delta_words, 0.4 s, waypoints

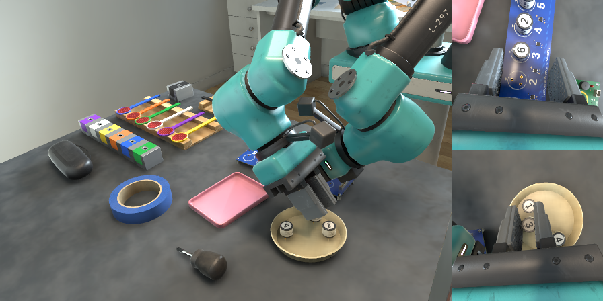R 95 378 434, 49 76 -42, -65 -1 -76, 18. L 104 407 577, -59 64 50, 65 1 76, 59. Camera 433, -6 52 85, 99 11 0

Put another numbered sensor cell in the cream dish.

R down 17 near 1 tipaway 0 close 9 L down 9 tipaway 0 close 11
